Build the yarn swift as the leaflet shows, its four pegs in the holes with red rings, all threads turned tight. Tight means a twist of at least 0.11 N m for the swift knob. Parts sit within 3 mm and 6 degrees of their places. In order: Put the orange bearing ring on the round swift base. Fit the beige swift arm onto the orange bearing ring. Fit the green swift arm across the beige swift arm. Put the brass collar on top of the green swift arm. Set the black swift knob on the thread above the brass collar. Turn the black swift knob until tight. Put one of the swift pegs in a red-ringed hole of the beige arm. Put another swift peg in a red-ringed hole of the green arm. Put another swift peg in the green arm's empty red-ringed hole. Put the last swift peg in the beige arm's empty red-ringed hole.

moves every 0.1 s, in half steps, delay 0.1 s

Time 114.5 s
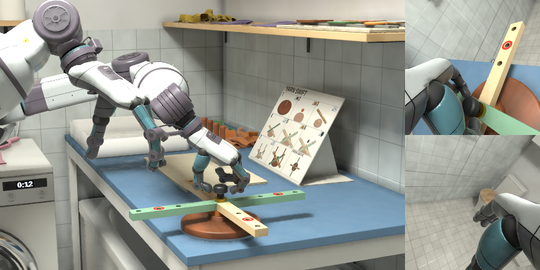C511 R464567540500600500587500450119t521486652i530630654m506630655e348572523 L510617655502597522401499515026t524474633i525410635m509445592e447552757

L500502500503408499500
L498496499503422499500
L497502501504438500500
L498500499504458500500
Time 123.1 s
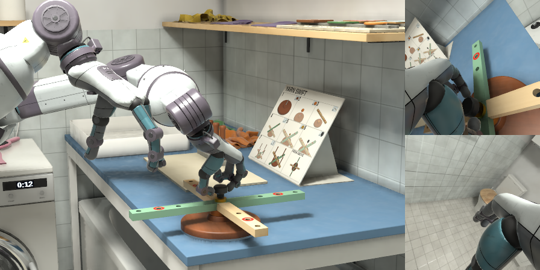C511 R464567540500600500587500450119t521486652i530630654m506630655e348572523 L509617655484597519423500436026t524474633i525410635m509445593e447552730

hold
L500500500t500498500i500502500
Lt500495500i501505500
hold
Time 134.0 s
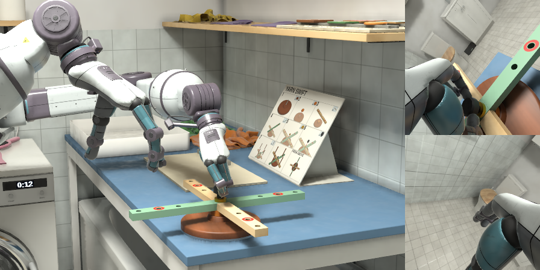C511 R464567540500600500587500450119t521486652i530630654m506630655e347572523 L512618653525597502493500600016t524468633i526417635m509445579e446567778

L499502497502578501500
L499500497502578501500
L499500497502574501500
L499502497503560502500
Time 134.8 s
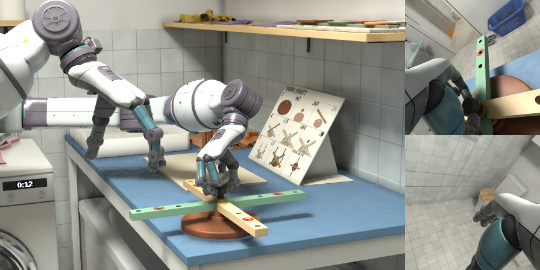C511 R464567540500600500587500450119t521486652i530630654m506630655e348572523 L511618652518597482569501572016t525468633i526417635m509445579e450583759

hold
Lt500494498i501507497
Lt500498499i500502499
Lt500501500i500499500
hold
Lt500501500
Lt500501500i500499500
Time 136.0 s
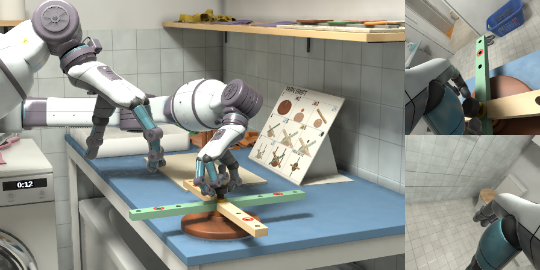C511 R464567540500600500587500450119t521486652i530630654m506630655e347572523 L511618652518597483569500572028t525476634i525410635m509446584e450582758

L500500500500480500500e497498524
L502500501500462500500m500499503
L502500504498442499500e492488566
L501500503498430499500e489474571
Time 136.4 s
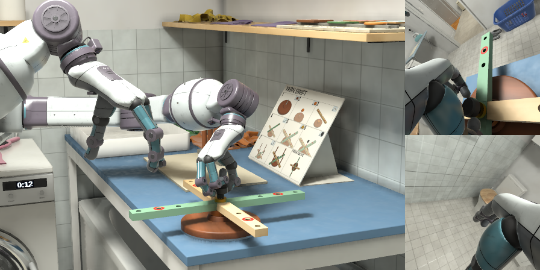C511 R464567540500600500587500450119t521486652i530630654m506630655e347572523 L511618652520597487558499581026t524474633i525410635m509446592e450582762

L501498503498424499500e486454567
L499496502497424498500m500500501
L497500501497426498500e487444544
L499500502497430498500
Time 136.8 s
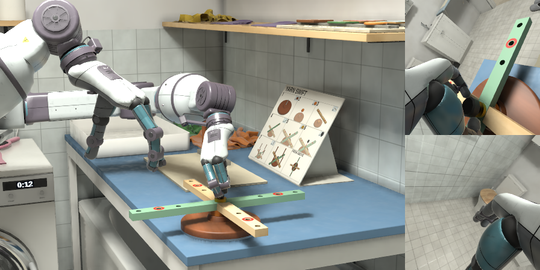C511 R464567540500600500587500450119t521486652i530630654m506630655e347572523 L512618653524597499509499600026t524474633i525410635m509445592e447573775

L499500502498430499500e493456512
L501498503498426499500e500494496
L500500500498424499500e507528481
L502498501498422499500
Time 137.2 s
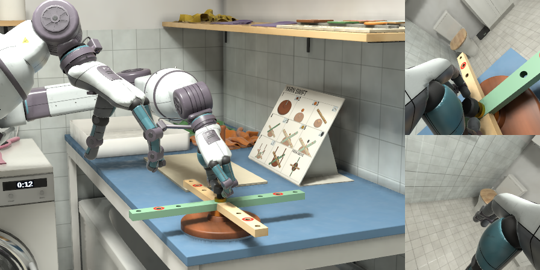C511 R464567540500600500587500450119t521486652i530630654m506630655e348572523 L511618654521597511458499591026t524474633i525410635m509445593e446566777

L502500501499422497500
L498498499502430497500
L498498499502442497500
L500498500501460498500
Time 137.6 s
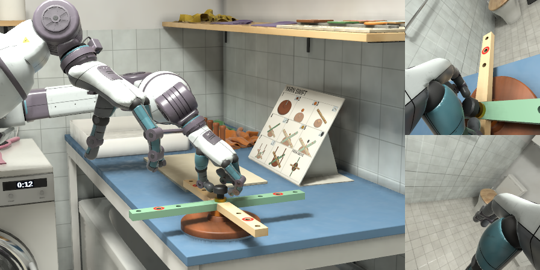C511 R464567540500600500587500450119t521486652i530630654m506630655e347572523 L511618654513597519417500556026t524474633i525410635m509445593e448567769

hold
hold
hold
hold
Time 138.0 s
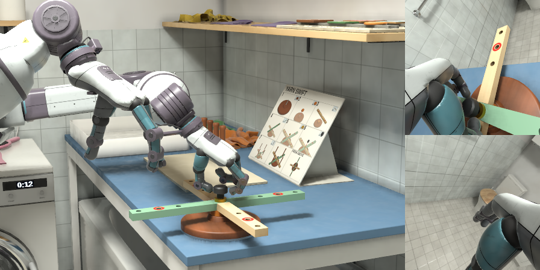C511 R464567540500600500587500450119t521486652i530630654m506630655e347572523 L511618655509597522408500540026t524474633i525410635m509445593e449566765

Lt500496500i500503500
Lt500495500i500505500
hold
Lt500497500i500505500
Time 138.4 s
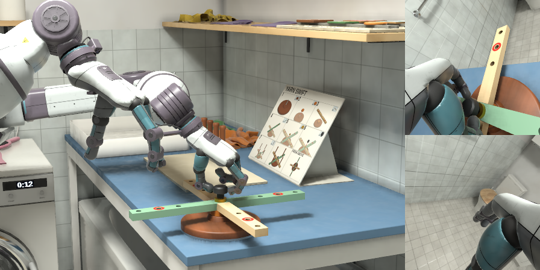C511 R464567540500600500587500450119t521486652i530630654m506630655e347572523 L511618654510597522409500540021t524471633i525413635m509445593e449566764

Lt500503500i500505500
hold
Lt500497499i500503499m500500499
Lt501491498i501507497m500501496
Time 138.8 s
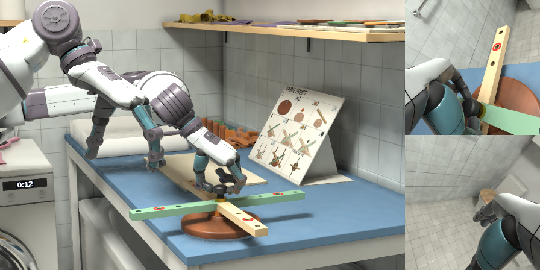C511 R464567540500600500587500450119t521486652i530630654m506630655e347572523 L511618654510597522409500540021t524472633i526417635m509445593e449566764

Lt501488496i502510495
Lm500500496
L500500500500506500500t501488497i502512496m500500496
L500498500500516500500m500500496
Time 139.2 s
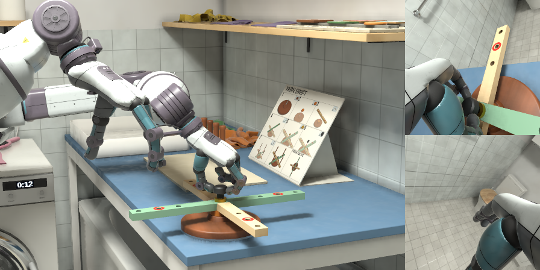C511 R464567540500600500587500450119t521486652i530630654m506630655e347572523 L511618655510597522409500541016t524468633i526418634m509446588e449566765

L500500500500530500500m500500496
L500500500500542500500t501489496m500500496e495510535
L501500498500544500500
L503500499500536500500m500500496
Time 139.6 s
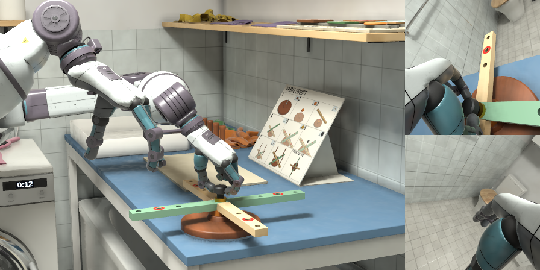C511 R464567540500600500587500450119t521486652i530630654m506630655e347572523 L511618654515597519421500561016t524468633i526418635m509446583e448567769

L501500498500528500500
L501500498500522500500
L501500498499520502500m500498499
L501500498499518502500e497504512
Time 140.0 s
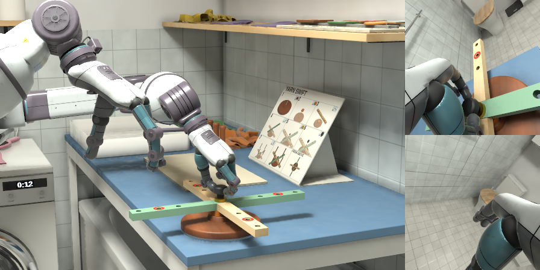C511 R464567540500600500587500450119t521486652i530630654m506630655e348572523 L511618654519597516435500576016t525468633i526418635m509446580e447569774

L501500498500518500500
L501500498500518500500
L501500498500520500500
L501500498500520500500
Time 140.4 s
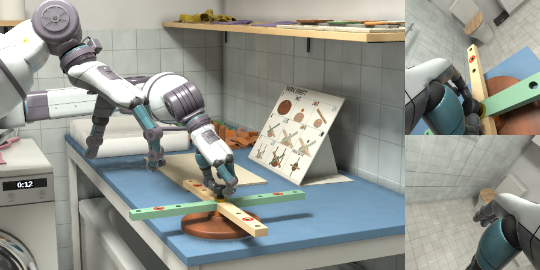C511 R464567540500600500587500450119t521486652i530630654m506630655e348572523 L511618654521597513446500584017t525468633i526418635m509444579e447571776

L501500498500518500500
L501500498499518502500
L501500498501520503500
L501500498502520501500e499502502
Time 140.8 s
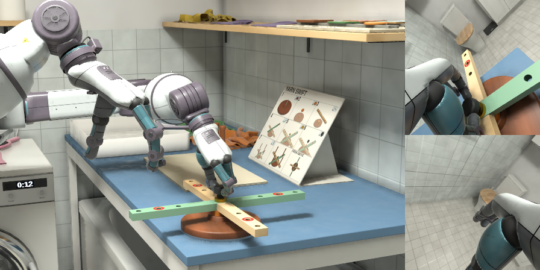C511 R464567540500600500587500450119t521486652i530630654m506630655e348572523 L511618654522597510458500591017t526468633i526418635m509444579e447573777

L499502497500518500500
L499502497500518500500
L501502498500520500500
L499500497502520501500
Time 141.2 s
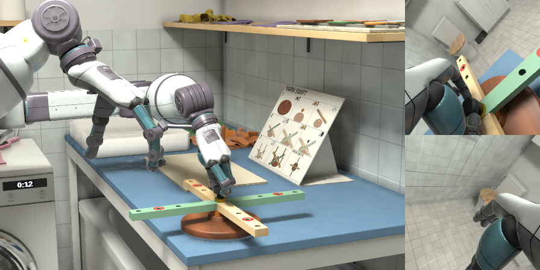C511 R464567540500600500587500450119t521486652i530630654m506630655e347572523 L511618653524597507471500596016t526468633i526418635m509444579e447574778

L499500497502520501500
L499502497500520500500t497489496i502513494
L499502497499520502500
L499502497501520503500
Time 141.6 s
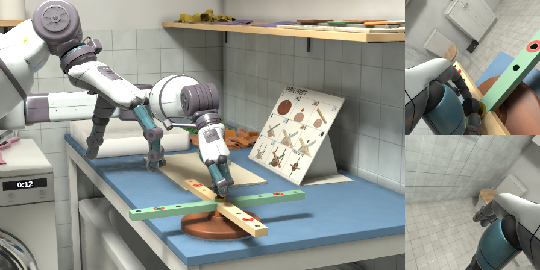C511 R464567540500600500587500450119t521486652i530630654m506630655e347572523 L512618653525597503485501599016t526468633i526418635m509444579e447577778

L499500497502518501500e501502494
L499502497502512501500
L500500500500496500500
hold
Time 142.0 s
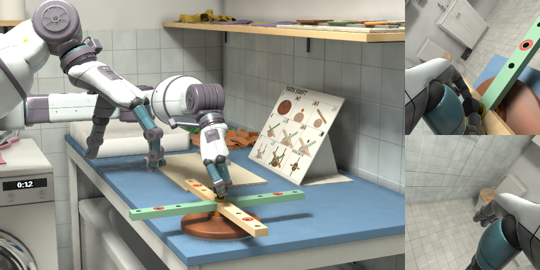C511 R464567540500600500587500450119t521486652i530630654m506630655e347572523 L511618653524597501493500600016t527468633i526418635m509444579e447578777

hold
L501500498
hold
Lt498494498i502508497
Lt499499500i500502500
Lt500501500i500499500
hold
Lt499501499i500500499
Lt499501500i500499500
Lt499504500i499496500
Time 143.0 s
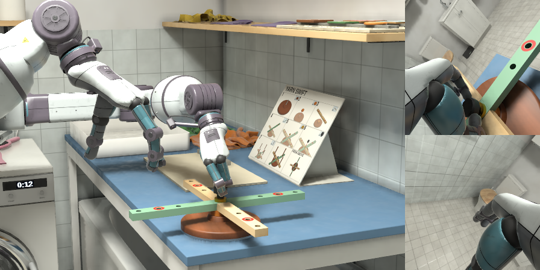C511 R464567540500600500587500450119t521486652i530630654m506630655e347572523 L511617653525597502491501600019t527469633i525416636m509444579e447577777

Lt498506500i499493500m500501506
Lt497506500i499495500m500502509
Lt498501500m500502509
L500496500m500500507
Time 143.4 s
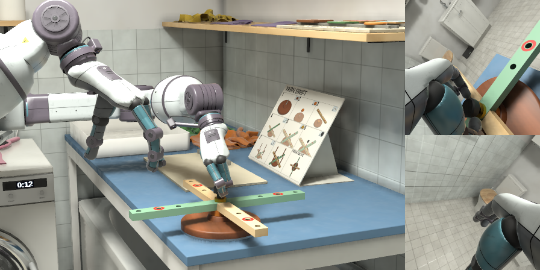C511 R464567540500600500587500450119t521486652i530630654m506630655e347572523 L512618653524597502491501600027t525476633i525410636m509445585e447577777

L500486500t500498500
L500472500t500499500m500499503
L500460500
L498456499502500501500
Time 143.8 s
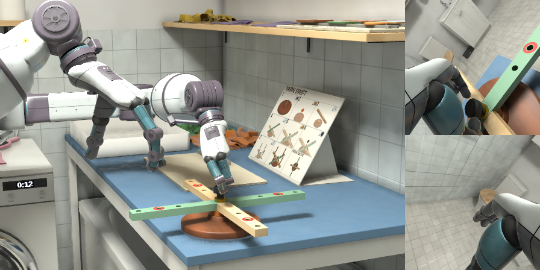C511 R464567540500600500587500450119t521486652i530630654m506630655e347572523 L512615653524597502491500600026t524474633i525410636m509445592e447576777

L498458499
L500466500
hold
L500498500
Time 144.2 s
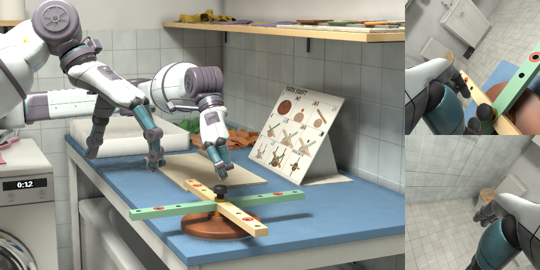C511 R464567540500600500587500450119t521486652i530630654m506630655e347572523 L512606653524597502491500600026t524474633i525410636m509445593e447572775

hold
hold
Lt500500501i500499501
Lt500504508i500493509m499500510
Lt500517517i502479517m498489535
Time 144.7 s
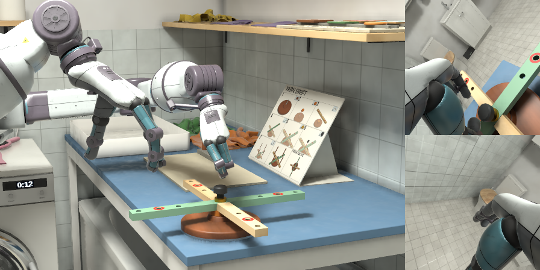C511 R464567540500600500587500450119t521486652i530630654m506630655e347572523 L512606653524597502491500600026t524474633i525410636m509445593e447572775

Lt500529517i504469515m499455555
Lt501532509i508472506m501429546
Lt498522502i507485501m502448523
Lt497510499i505495500m502472502
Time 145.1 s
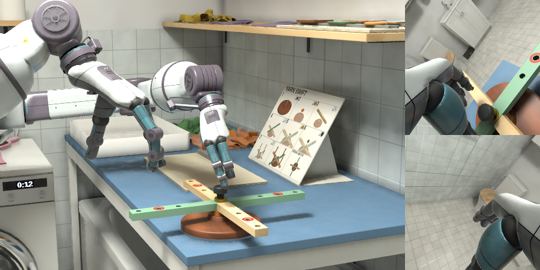C511 R464567540500600500587500450119t521486652i530630654m506630655e347572523 L512606653524597503491500600094t525503653i529376654m507402651e447572775

Lt497503499i502499500m501488499
hold
hold
hold
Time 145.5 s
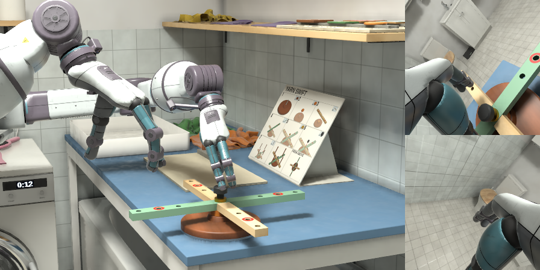C511 R464567540500600500587500450119t521486652i530630654m506630655e347572523 L512606653524597502491500600119t521513652i533373655m509371654e447572775

hold
L501482503t500493502i500501500m500503501
L499464509t500489502i500504500m500507501
L500456533499496502500t500487501i500506499m500510500
L501462562499492502500t500488500i501505499m500510500e486478545
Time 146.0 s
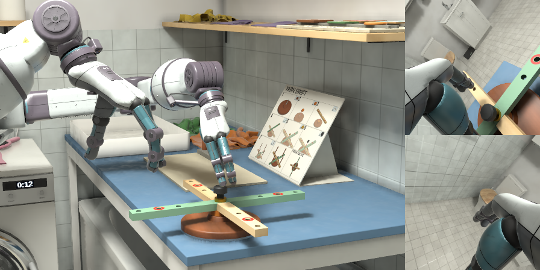C511 R464567540500600500587500450119t521486652i530630654m506630655e347572523 L512602654524597503491500600111t521508653i533379656m509374655e447571775

L503472589499490502500t500491500i501504498m500510500e477486571
L500482602501488503500t500491500i500505499m500510500e473492577
L502492607500484504500t500490500i500508500m500511500e469498580
L505490605500480504500t500490500i500509500m500511500e465494579
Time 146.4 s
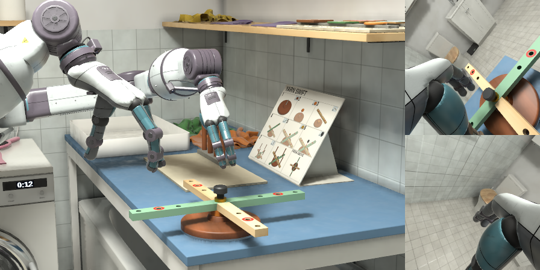C511 R464567540500600500587500450119t521486652i530630654m506630655e347572523 L512596670523597504484500599087t521494654i534385655m509387655e443568789

L504492606500478504500t500491500i500510500m500511500e465500575
L503494605499476506500t500491500i500510500m500511500e461498574
L504490606499472506500t500492500i500511500m500511500
L503490605499470506500t500492500i500511500m500505500
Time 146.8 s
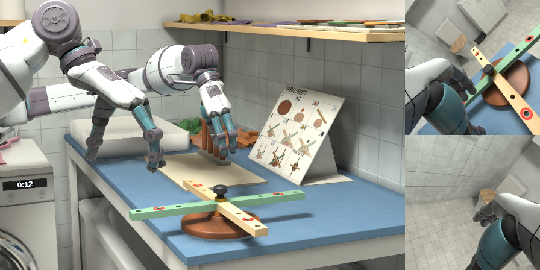C511 R464567540500600500587500450119t521486652i530630654m506630655e347572523 L513595693519598506468500595061t521482654i534398655m509402655e435568805

L502494607499470506500t500498500i500505500m500505500
L504492606498470503500t500498500i500505500e453492565
L504490606498470503500i500502500m500502500
L503490605497470505500t501492499i500506499m500504499
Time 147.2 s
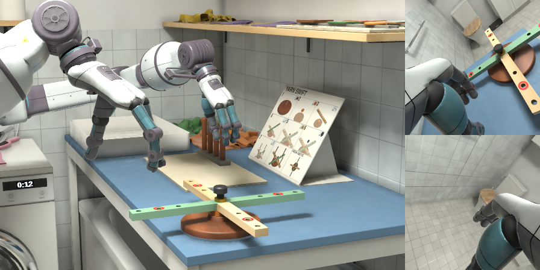C511 R464567540500600500587500450119t521486652i530630654m506630655e347571523 L513593716514599508448501586047t521476654i534408655m509410655e426567820

L503490605497470505500t500498500i500502500m500501500e454498551
L504492606497470505500e453496549
L504492606498470503500e453494546
L503490608498470503500m500499500e451496545
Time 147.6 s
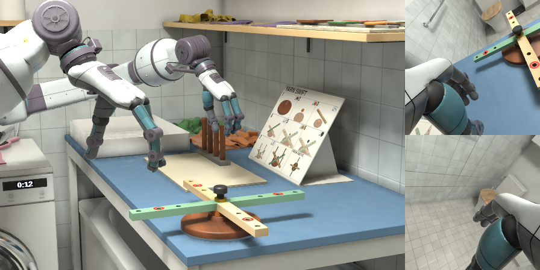C511 R464567540500600500587500450119t521486652i530630654m506630655e347572523 L514591738509599508431501572041t522472653i534411655m509412654e416566831

L502492607498470503500e453500541
L502492607496470502500e455504538
L504492606496470502500e457504535
L504490606496470502500e457498532
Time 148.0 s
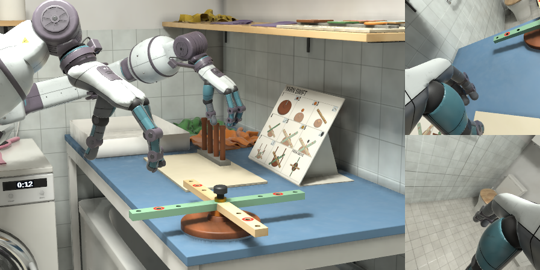C511 R464567540500600500587500450119t521486652i530630654m506630655e347572523 L514589761505600507417500555042t521473654i534411655m509411655e406567840

L502492607498470503500e458496530
L502490607499472502500
L502494607499476502500
L504492606497478501500
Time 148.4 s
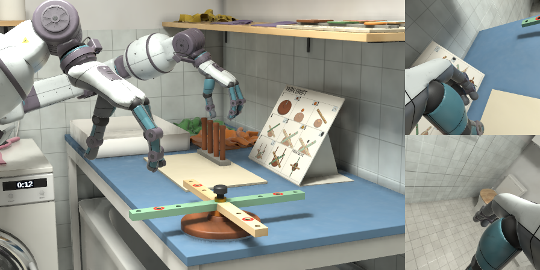C511 R464567540500600500587500450119t521486652i530630654m506630655e348572523 L515587784502600505407500536042t521473654i534411655m509411655e397566847

L504494606497482501500e466500521
L503492605500486500500
L500498594500488500500
L501510581500490500500
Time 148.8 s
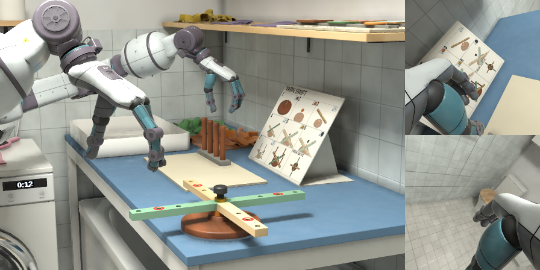C511 R464567540500600500587500450119t521486652i530630654m506630655e347572523 L516586804501600503403500524042t521473654i534411655m509411655e390567851

L502520553497494501500
L502526527494498501500
L501520510
hold
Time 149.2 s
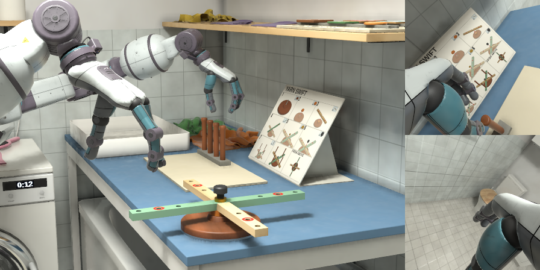C511 R464567540500600500587500450119t521486652i530630654m506630655e347572523 L516589818500600500402500518042t521473654i534411655m509411655e387569853

hold
L499500497
hold
L499512502
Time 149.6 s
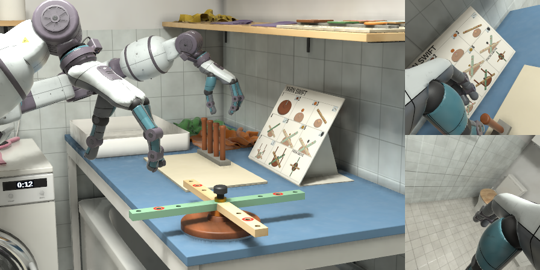C511 R464567540500600500587500450119t521486652i530630654m506630655e347572523 L516590819500600500402500518042t521473654i534411655m509411655e387570853

L496528502
L496552502e482508510
L496574502
L497584501
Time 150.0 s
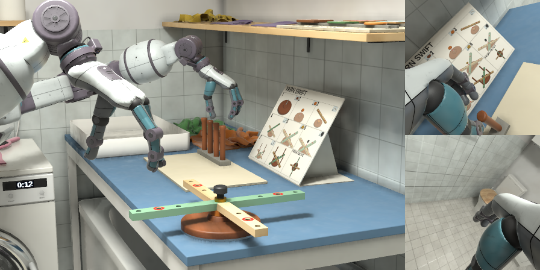C511 R464567540500600500587500450119t521486652i530630654m506630655e347572523 L516596819500600500402500518042t521473654i534411655m509411655e385571854

L500582500
L500570500
L500552500
L500532500
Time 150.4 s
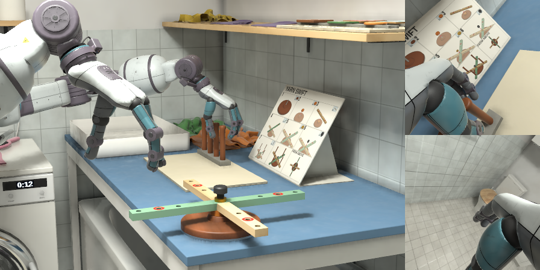C511 R464567540500600500587500450119t521486652i530630654m506630655e348572523 L515612819500600500402500518042t521473654i534411655m509411655e382576856

hold
hold
hold
Lt500495500i500504500m500504500
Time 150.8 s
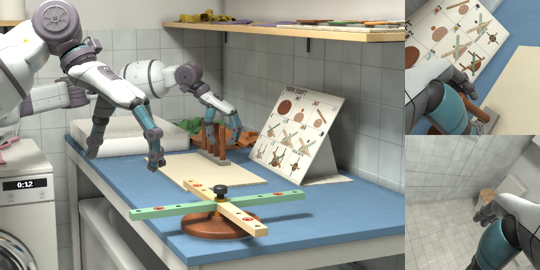C511 R464567540500600500587500450119t521486652i530630654m506630655e348572523 L515616819500600500402500518042t521473654i534411655m509411655e382577856

Lt500492500i500508500m500507500
Lt500489500i500510500m500510500
Lt500489500i500511500m500510500
Lt500490500i500506500m500511500
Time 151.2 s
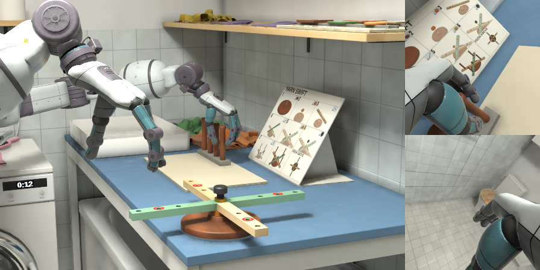C511 R464567540500600500587500450119t521486652i530630654m506630655e348572523 L515616819500600500402500518024t521464654i534420655m509419655e382577856

Lt500495500i500506500m500505500
Lt500498499i500503499m500501499
Lt501492497i499506498m500503498
Lt501487496i499507498m499505498
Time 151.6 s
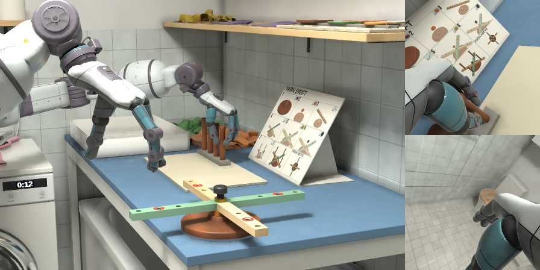C511 R464567540500600500587500450119t521486652i530630654m506630655e348572523 L515616819500600500402500518012t521458653i534426655m509426654e382577856

Lt501490497i499506499m500504499
Lt501490497i499506498
Lm500503498
Lt501491497
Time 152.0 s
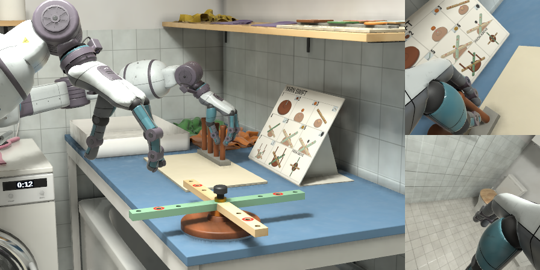C511 R464567540500600500587500450119t521486652i530630654m506630655e348572523 L515616819500600500402500518008t521456653i534427655m509427654e382577856

L500490500t501492498
L500472500
L499450490t501490497i498506498m500504499e508484495
L500434474e514476492
L502436447501502498500t502488497i499508498m500505499e521476489
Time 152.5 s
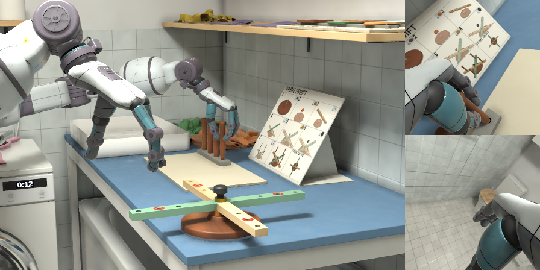C511 R464567540500600500587500450119t521486652i530630654m506630655e347572523 L515611818500600500402500518009t521456653i534427655m509427653e382576856

L504458415t502488496i499508498e531484484
L507472394500502500500e539486479
L506484388500502500500t501490497i498507498m499504498e540488478
L505492390502504501500
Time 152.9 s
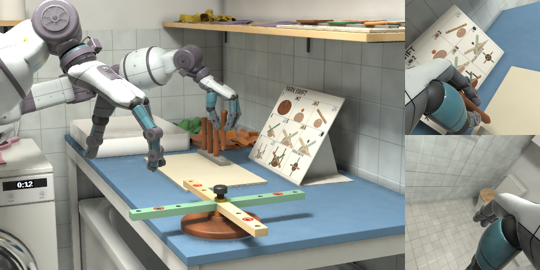C511 R464567540500600500587499450119t521486652i530630654m506630655e347572523 L516601805501600500402501519008t521456653i534427655m509428654e388572853

L503492389500506500500t501491498i499506498
L505492390499506502500t501492498m500503499
L505492390499506502500m500502499e550488465
L506492388500508500500t501492498i499505498e548486464
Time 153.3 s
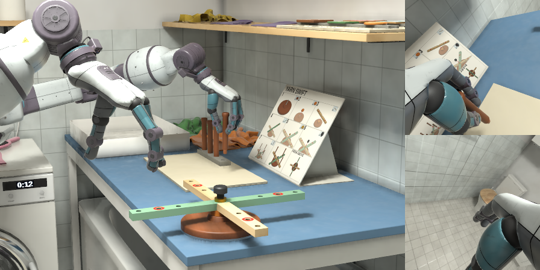C511 R464567540500600500587500450119t521486652i530630654m506630655e347572523 L517599779500600500403500523008t521456653i534427655m508428654e398571846

L504492387498508499500t501493498e550488461
L504492387498506499500e554490456
L506492388500506500500e553488453
L506490388500508500500t502492498e552488450
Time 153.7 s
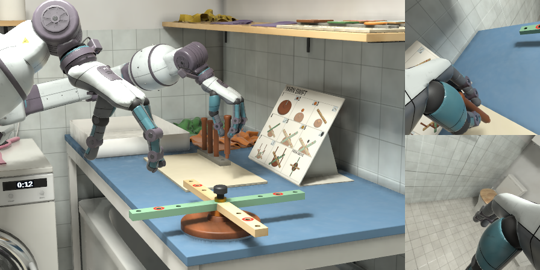C511 R464567540500600500587500450119t521486652i530630654m506630655e348572523 L518598755500600500404500527009t521457653i534427655m508428654e409568838

L505494390500508500500e552490447
L505492390498506499500e552488443
L503492389498506499500e554486437
L503492389500508500500e554490432
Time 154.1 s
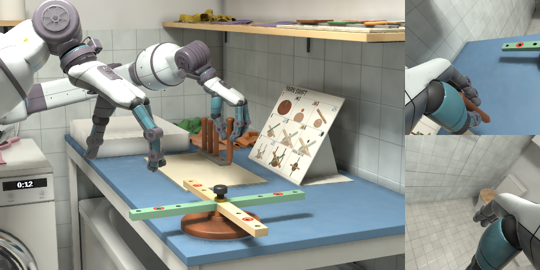C511 R464567540500600500587500450119t521486652i530630654m506630655e347572523 L519596732500600500405500532009t522456653i534427655m508428654e420565826

L506492388500508500500e551488430
L506492388498508499500e546484430
L505490390499506497500
L503492389501506498500
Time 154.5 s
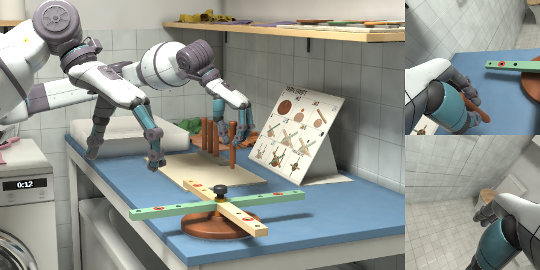C511 R464567540500600500587500450119t521486652i530630654m506630655e347571523 L520594708500600500407500537009t522456653i534427655m508428654e431562811

L504492387500506500500
L504492387498508499500e539486416
L505494390498508499500e533484417
L504492392499506497500e533488410
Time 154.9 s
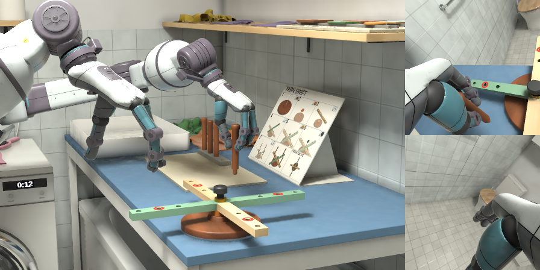C511 R464567540500600500587500450119t521486652i530630654m506630655e347571523 L520593684500600500409500542009t522456653i534427655m508428654e440560793

L503492389501506498500e528492409
Re500500500 L503492389500508500500e524490404
L506494388498508499500e520492407
Re494490499 L506486388e516486402
